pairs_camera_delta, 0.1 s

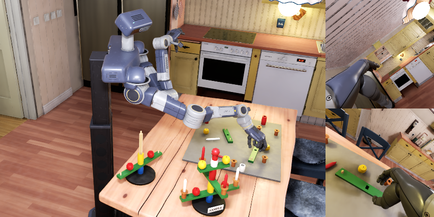R 499 208 1814, -1 85 53, 90 24 -37, 40, tips 15 19 125, 24 75 125, 7 75 126, -10 40 66, -22 39 59. L 103 -404 2044, 31 26 91, -32 93 -16, 96, tips 15 12 123, 21 -106 124, 4 -106 125, -13 -107 122, -28 -104 102. Base. Camera 1063, 4 -89 -46

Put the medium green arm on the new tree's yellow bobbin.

R: position x=+0 y=+20 z=+11 rotation rx=+0.0 ry=+0.1 rz=-0.1 index index_x=+0 index_y=-1 index_z=+0 middle middle_x=+0 middle_y=+0 middle_z=+0 ring ring_x=+0 ring_y=+0 ring_z=-1 little little_x=+0 little_y=+0 little_z=+0 | L: position x=+0 y=+0 z=+0 | base forward=+0 left=+0 turn_left=+0.0
